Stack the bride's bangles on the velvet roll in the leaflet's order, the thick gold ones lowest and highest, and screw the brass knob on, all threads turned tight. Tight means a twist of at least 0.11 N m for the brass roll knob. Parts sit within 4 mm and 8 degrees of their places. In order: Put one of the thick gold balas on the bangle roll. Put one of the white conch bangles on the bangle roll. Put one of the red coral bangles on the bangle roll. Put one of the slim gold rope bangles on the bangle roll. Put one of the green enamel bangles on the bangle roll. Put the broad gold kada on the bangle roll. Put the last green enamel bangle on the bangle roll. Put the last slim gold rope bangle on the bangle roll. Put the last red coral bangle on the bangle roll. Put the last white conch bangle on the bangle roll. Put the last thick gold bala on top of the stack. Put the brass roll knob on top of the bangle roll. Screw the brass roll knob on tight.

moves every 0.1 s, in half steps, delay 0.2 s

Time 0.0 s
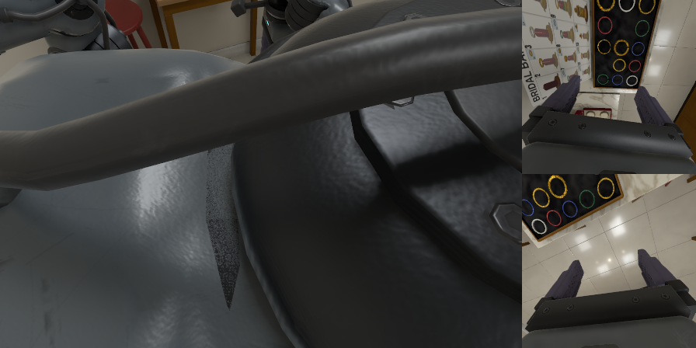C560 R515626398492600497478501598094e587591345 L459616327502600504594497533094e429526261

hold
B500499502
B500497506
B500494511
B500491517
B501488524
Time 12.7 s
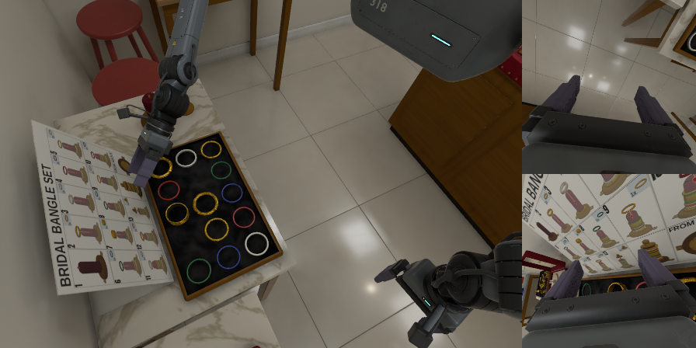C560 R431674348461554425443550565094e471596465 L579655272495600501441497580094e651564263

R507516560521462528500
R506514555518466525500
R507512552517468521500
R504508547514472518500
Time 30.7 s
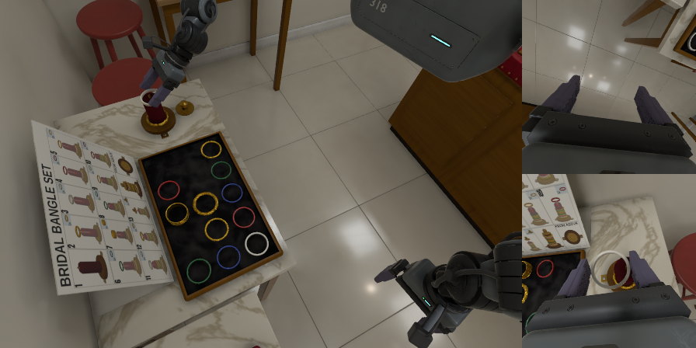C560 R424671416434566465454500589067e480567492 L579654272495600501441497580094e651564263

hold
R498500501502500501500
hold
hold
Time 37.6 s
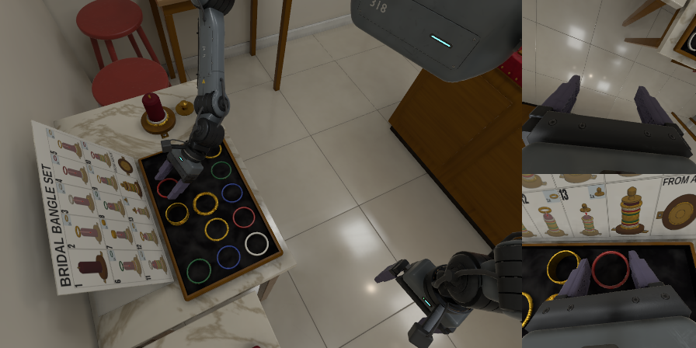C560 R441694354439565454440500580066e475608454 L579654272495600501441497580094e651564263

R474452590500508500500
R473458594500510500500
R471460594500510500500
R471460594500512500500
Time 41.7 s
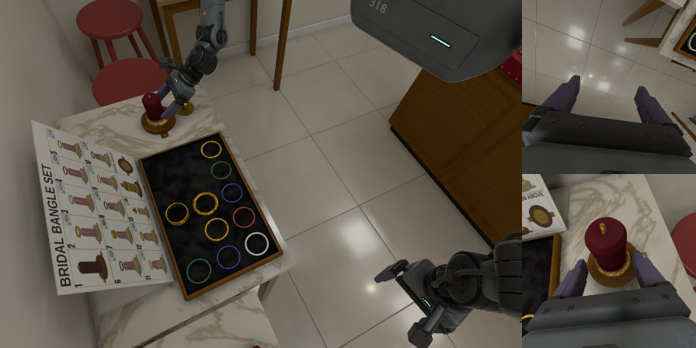C560 R433691422433565465454500589077e480581488 L579654272495600501441497580094e651565263

R571502453500464500500
R561508448500462500500
R557510449501462498500
R557510451501464498500
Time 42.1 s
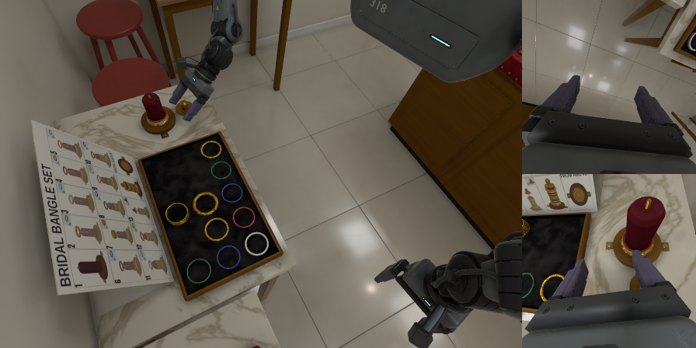C560 R448690414444565449433500574077e480580489 L579654272495600501441497580094e651565263

R557510451500464500500
R559512449500462500500
R562512446501464498500
R560512446501470498500
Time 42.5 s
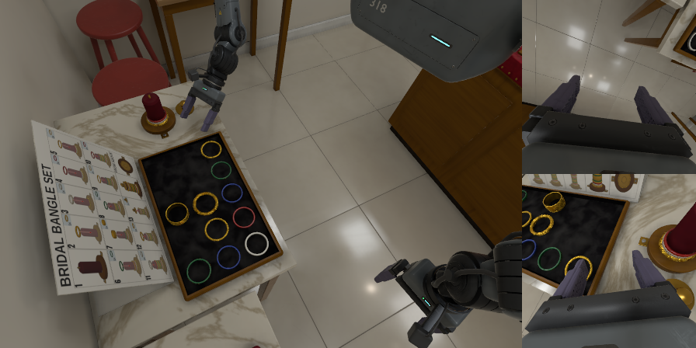C560 R461692403460566436415500552077e480583488 L579654272495600501441497580094e651565263

R549510455500478500500
R535506470500486500500
R518502488
R505500497
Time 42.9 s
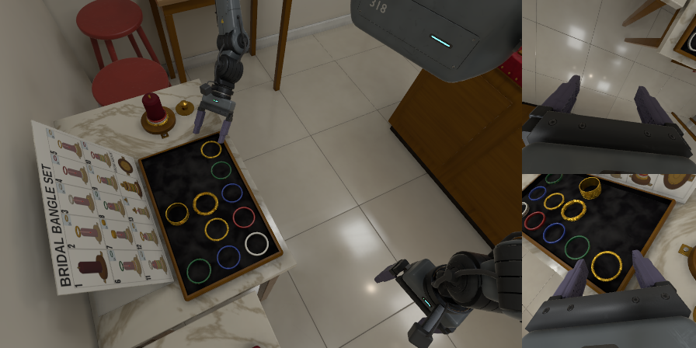C560 R472694393472566430407500537077e480587485 L579654272495600501441497580094e651565263

hold
hold
R496510491
R494524484
R494534482500498500500e496528476
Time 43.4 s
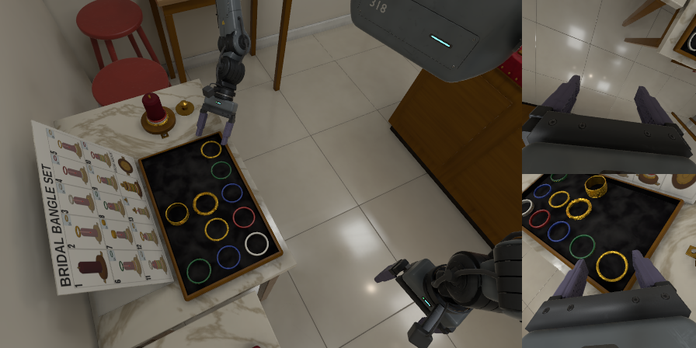C560 R472695393473566430407500536077e480589485 L579654272495600501441497580094e651565263

R496538484
R496530491500500500500
R501520498
R499510502
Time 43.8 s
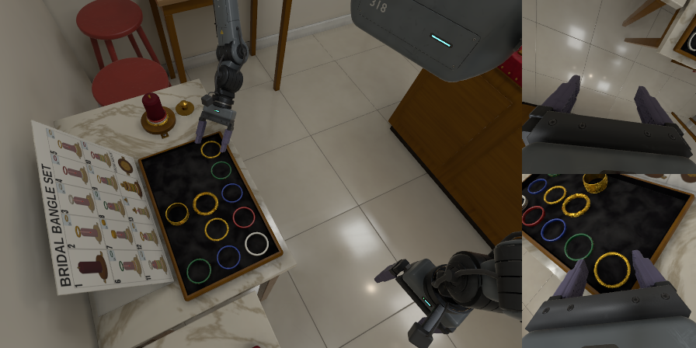C560 R471702389474566430406500535077e480595480 L578654272495600501441497580094e651564263

hold
hold
hold
R502502501500500500487
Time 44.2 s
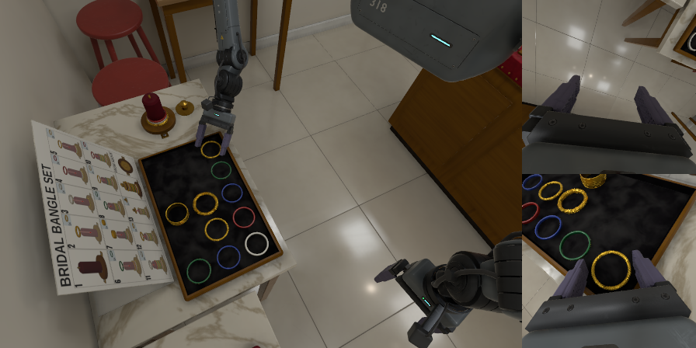C560 R471704389473566430407500536077e480596480 L579654272495600501441497580094e651564263

hold
hold
hold
hold
hold
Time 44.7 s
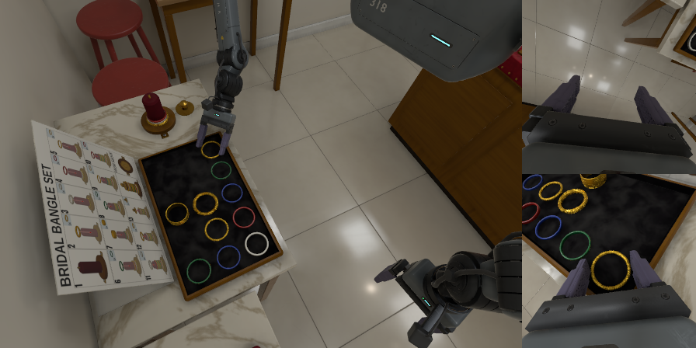C560 R471704389473566430407500536069e480596480 L579654272495600501441497580094e651564263

R500498500500500500494
R500488500
R498472501
R485450509500506500500
R471432517500514500500
R449428530500524500500
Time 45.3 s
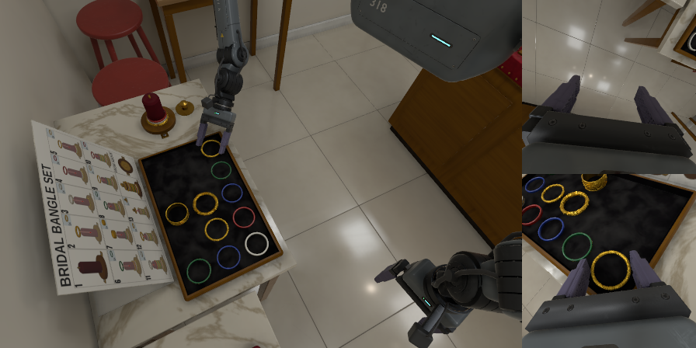C560 R471699389473566430407500536069e479591482 L579654272495600501441497580094e651564263

R431436540500532500500
R426446544500536500500
R424452544500538500500
R428456545500538500500
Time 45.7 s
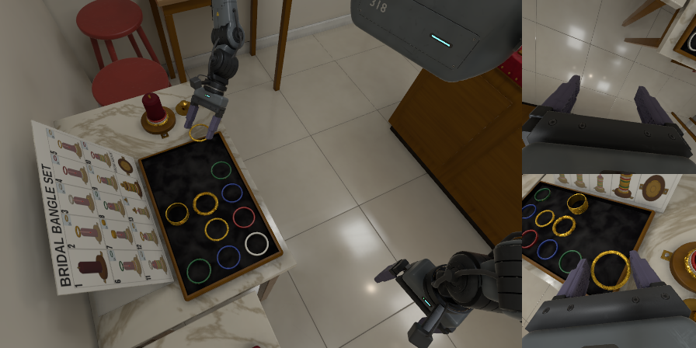C560 R459685397460566437416500554069e479579489 L579654272495600501441497580094e651564263

R429458543500538500500
R426462546500538500500
R421468549500538500500
R418476553500534500500
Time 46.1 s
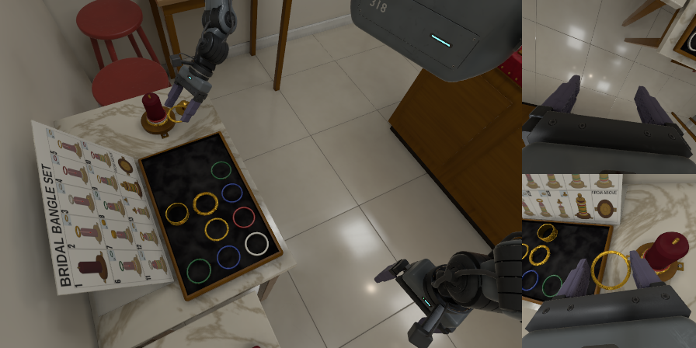C560 R443675406444566451435501576069e480570492 L579654272495600501441497580094e651564263

R418484551499530502500
R435492541502522501500
R458498526502512501500
R480500513500506500500
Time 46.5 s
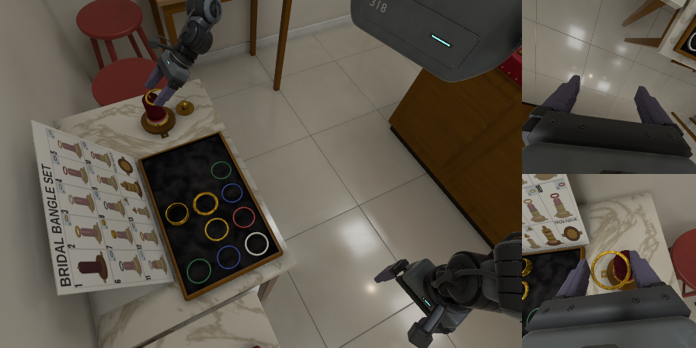C560 R425671417433566466455500589069e480566493 L579654272495600501441497580094e651564263

R495500503
R500500500
hold
R502504501
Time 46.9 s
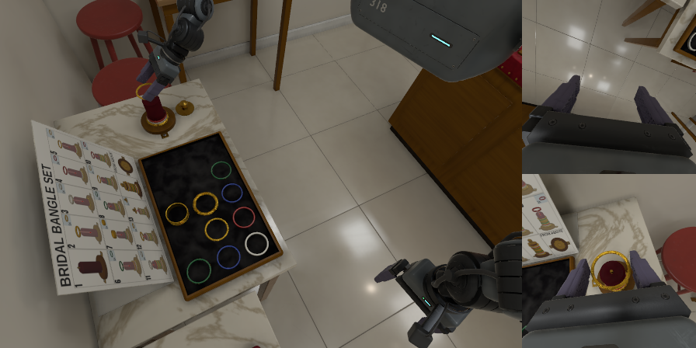C560 R421670420432566469459500591069e480566493 L579654272495600501441497580094e651564263

R502514501
R502528499
R501538498
R501546498
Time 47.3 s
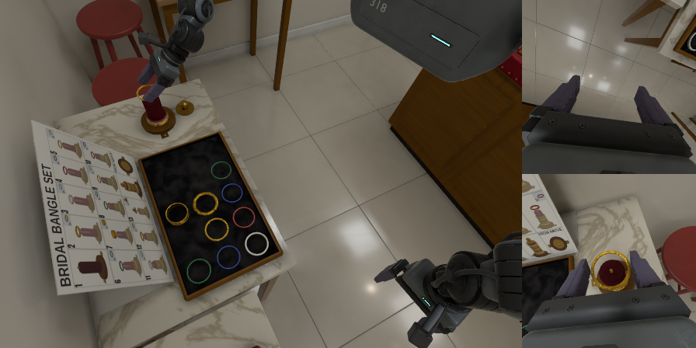C560 R422674420432567469459500591069e480569492 L579654272495600501441497580094e651564263

R500560500
R502570501
R502568501e493550473
R500558500
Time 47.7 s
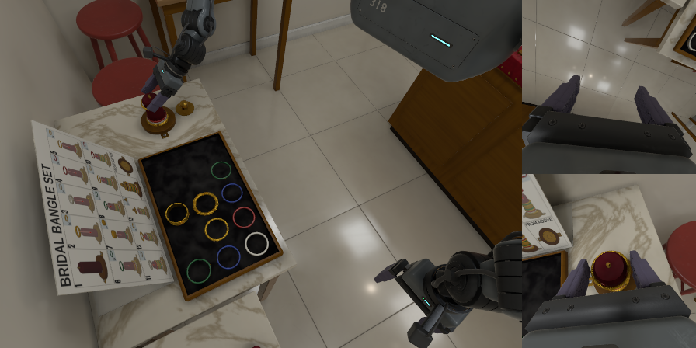C560 R422686420432566469459500591069e479578488 L579654272495600501441497580094e651564263

R498538499
R501524502
R501512502
hold
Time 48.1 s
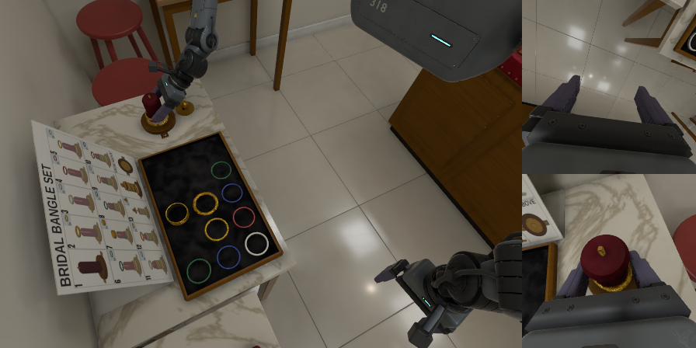C560 R421696420432566469459500591069e478585484 L579654272495600501441497580094e651564263

hold
R500500500
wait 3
R500500500500500500512
hold
hold
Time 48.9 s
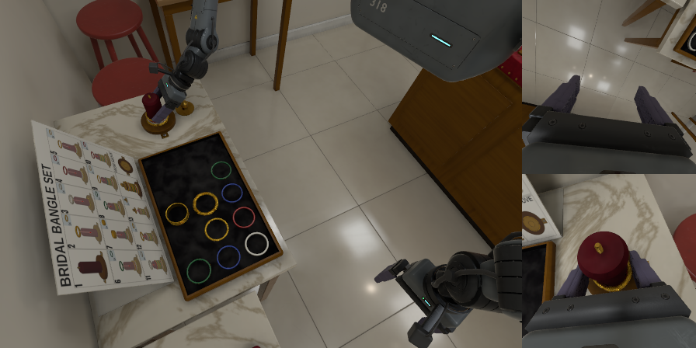C560 R421696420432566469459500591069e478586484 L579654272495600501441497580094e651564263

hold
R506496502
R517488507
R532478513
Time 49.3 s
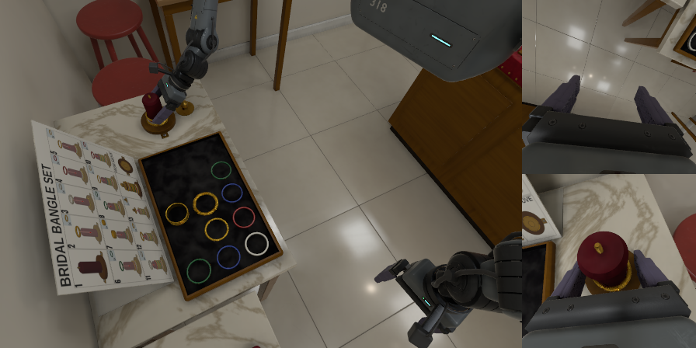C560 R422696420432566469459500591081e478585484 L579654272495600501441497580094e651564263

R552466516
R569462504500496500500
R580474478500490500500
R581490451500486500500
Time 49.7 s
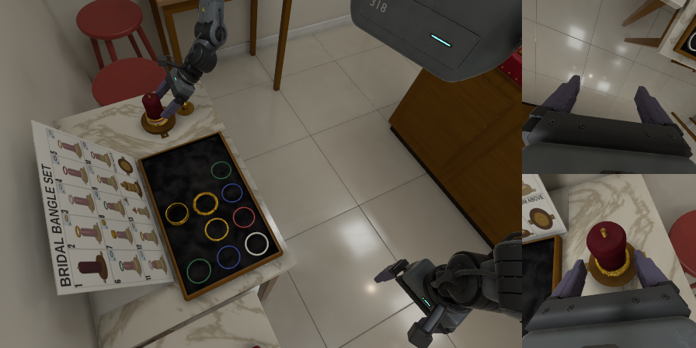C560 R433689422432567468458500591081e479579489 L578654272495600501441497580094e651564263

R578504432500482500500
R572510424499480502500
R569512421499478502500
R571512422500476500500
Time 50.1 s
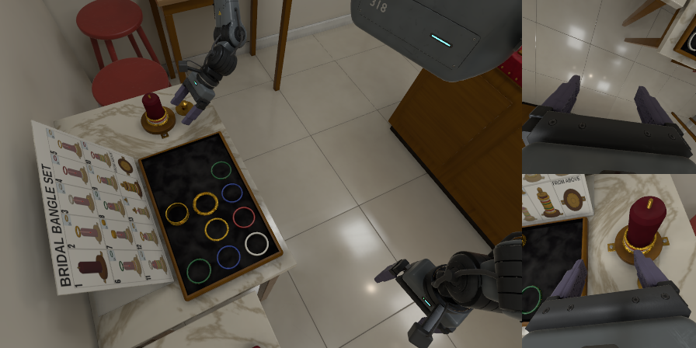C560 R450689409437566460447500584081e480585487 L579654272495600501441497580094e651564263

R571512422500476500500
R571514422498476499500e499544467
R571514422498478499500
R566510422500480500500
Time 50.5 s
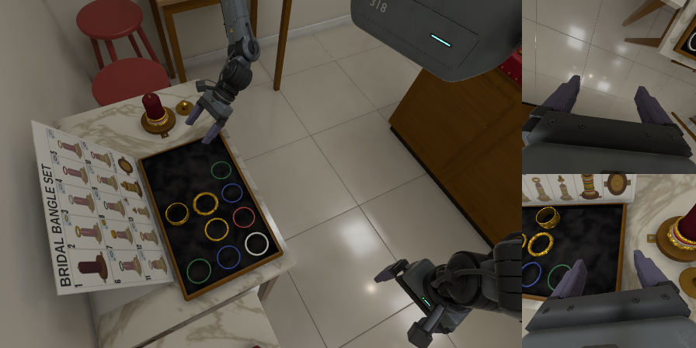C560 R466692392445566449432500573081e480595481 L579654272495600501441497580094e651564263

R564512430500484500500
R555510440500488500500
R540508457500492500500
R523502475500496500500
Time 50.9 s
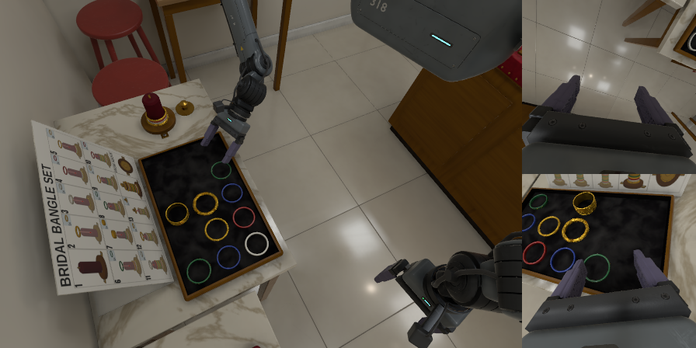C560 R479694376452566443424500565081e482606473 L579654272495600501441497580094e651564263

R509500490
hold
hold
R500500500
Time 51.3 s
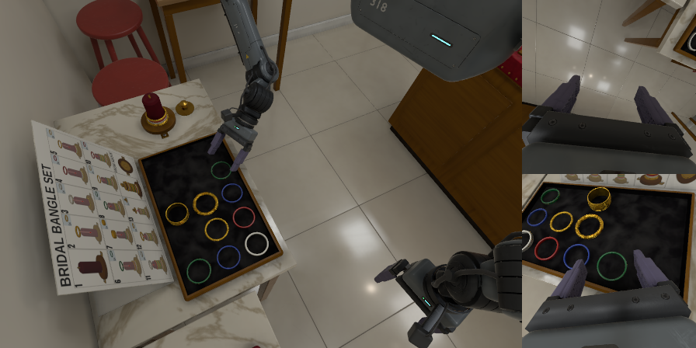C560 R482694373453566442422500563081e483608471 L579654272495600501441497580094e651564263

R499504498500498500497
R494514492
R489526487
R490536485
R492536490
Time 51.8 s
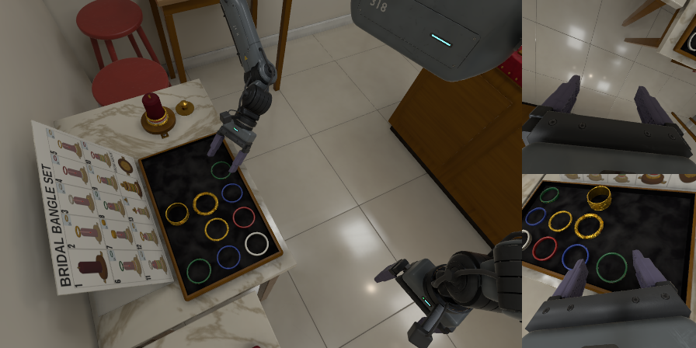C560 R481697371453566442422500563078e483610469 L579654272495600501441497580094e651564263

R497528497
R500518500
hold
R500502500
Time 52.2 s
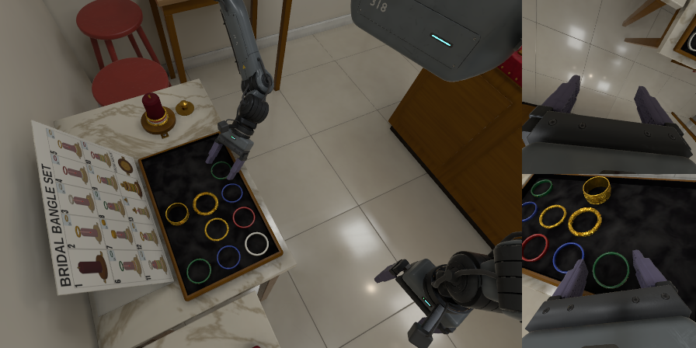C560 R480704370453566442422500562078e484613466 L579654272495600501441497580094e651564263

hold
hold
R499502502500502500482
hold
hold
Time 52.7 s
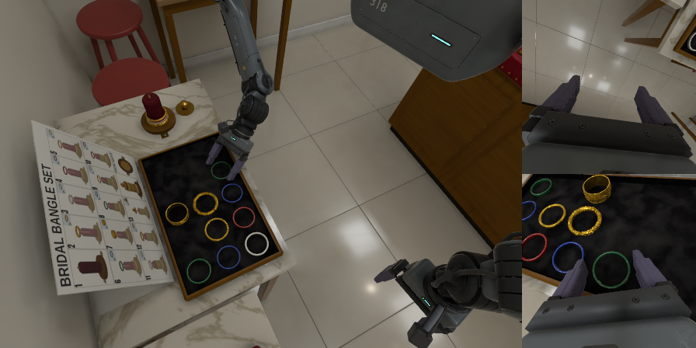C560 R480704370453566442422500563078e484613466 L578654272495600501441497580094e651564263

hold
hold
hold
R502498501
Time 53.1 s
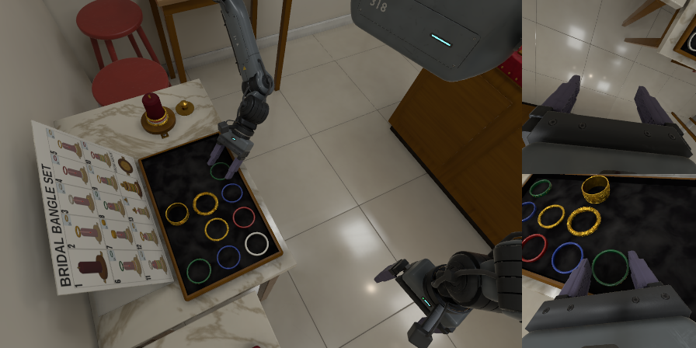C560 R480704370452566442423500563064e484613466 L579654272495600501441497580094e651564263

R502486501501498498495
R495466503500500500500
R482444512500504500500
R468434527500506500500
R444438545500510500500
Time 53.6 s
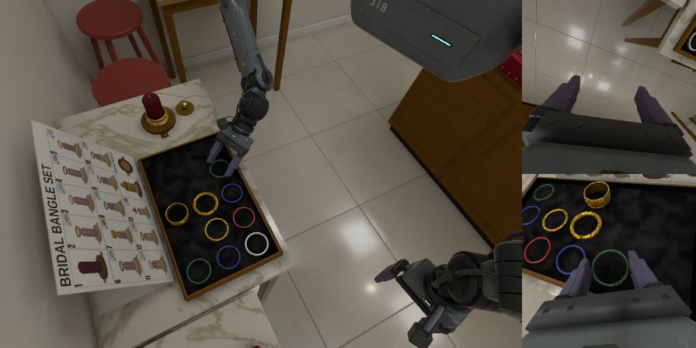C560 R479697371452566442423500564064e482609469 L579654272495600501441497580094e651564263

R428450560500514500500
R422456566500518500500
R420460568500520500500
R418462567500522500500
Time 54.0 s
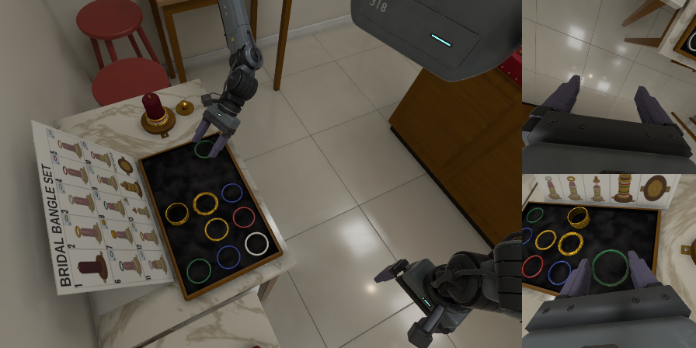C560 R465685383447566448430500571064e479594480 L579654272495600501441497580094e651564263

R418460567500522500500
R419460570500522500500
R419464570500522500500
R417468569500520500500
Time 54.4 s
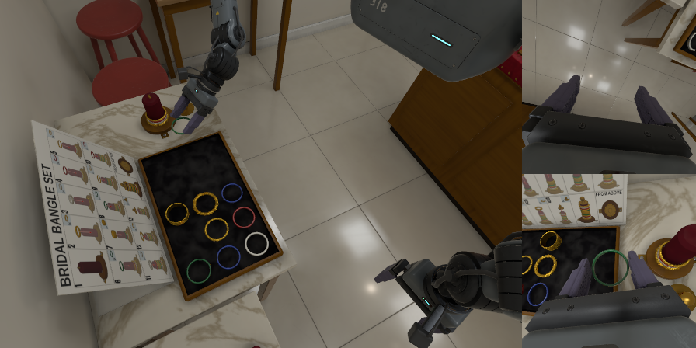C560 R447676398439566457443500582064e479579487 L579654272495600501441497580094e651564263

R417476569502518501500
R422484568502516501500
R433492559500514500500
R451498543500508500500
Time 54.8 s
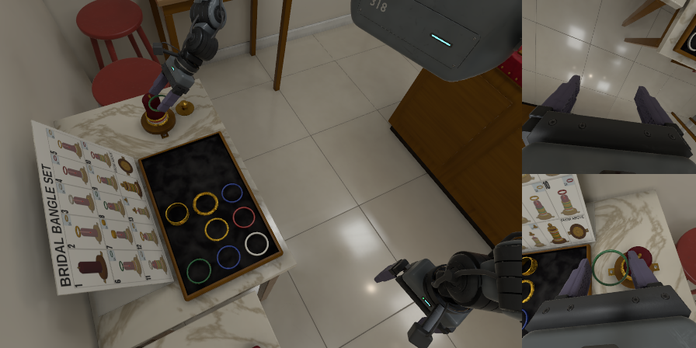C560 R429671413433566466455500589064e480568492 L579654272495600501441497580094e651564263

R471500525500504500500
R487500511
hold
R500500500
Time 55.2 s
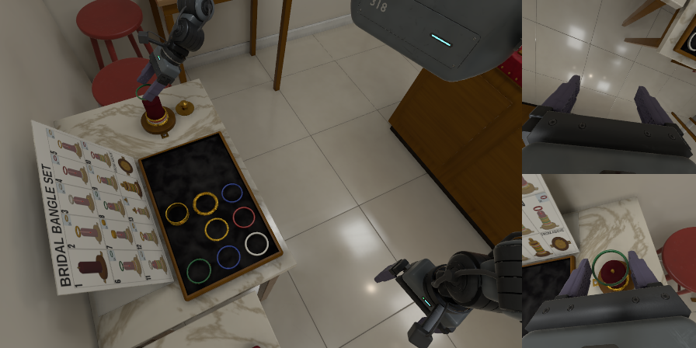C560 R421670420432566469458500591064e480566492 L579654272495600501441497580094e651564263

hold
R502504501
R504518501
R506530502
R506538502
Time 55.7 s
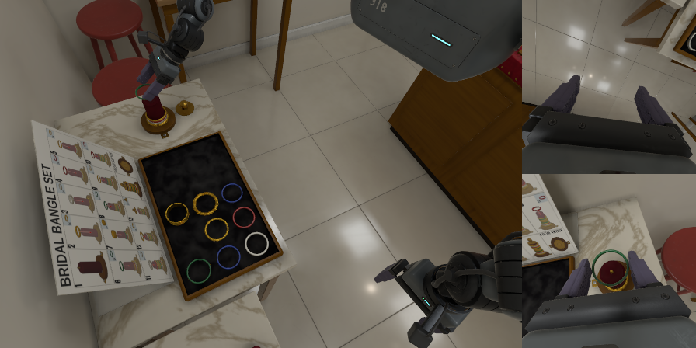C560 R422672420432567469458500591064e480567492 L578654272495600501441497580094e651564263

R504548501
R502560501
R501566498e490550475
R501562498
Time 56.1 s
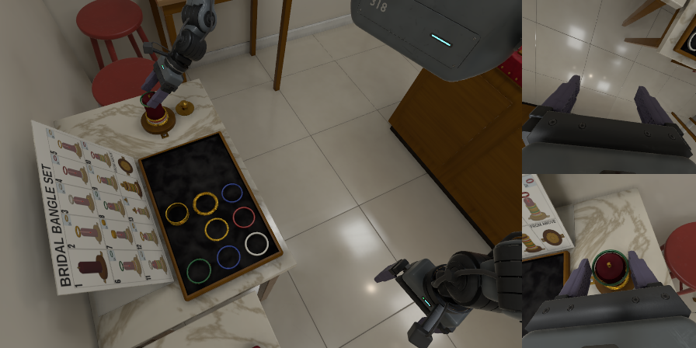C560 R422683420432566469458500591064e479575489 L579654272495600501441497580094e651564263

R498548499
R501534502
R501518502
R500506500
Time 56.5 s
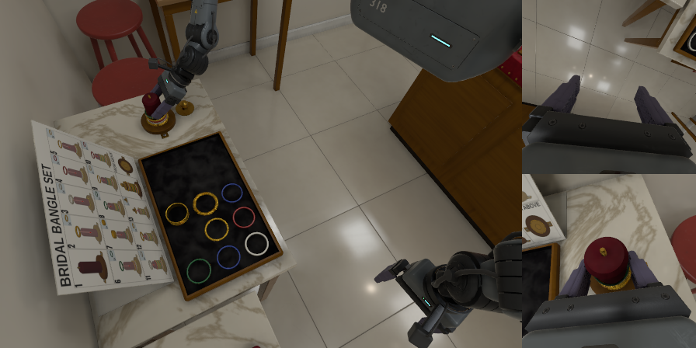C560 R422694420432566469458500591064e478584485 L579654272495600501441497580094e651564263

hold
hold
R500500500500500500514
hold
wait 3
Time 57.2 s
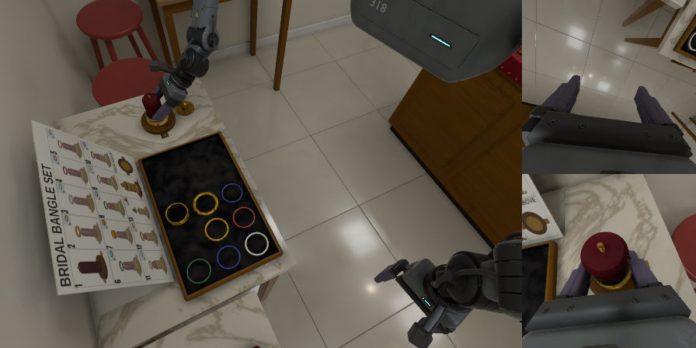C560 R422694420432566469458500591064e478584485 L579654272495600501441497580094e651565263

hold
R503498503
R516488508
R533474515
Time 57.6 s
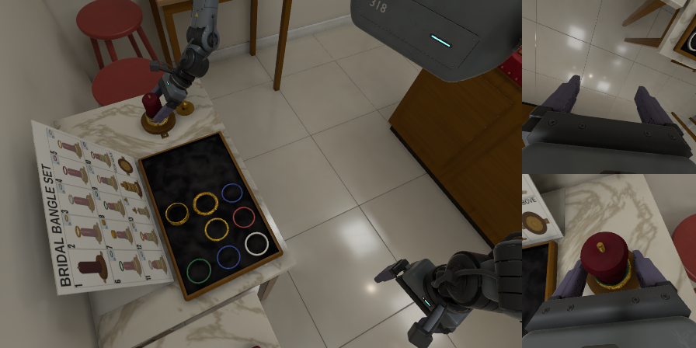C560 R423694420432566469458500591078e478584485 L579654272495600501441497580094e651565263

R553462520
R562456508
R563464473500496500500
R554480436500490500500
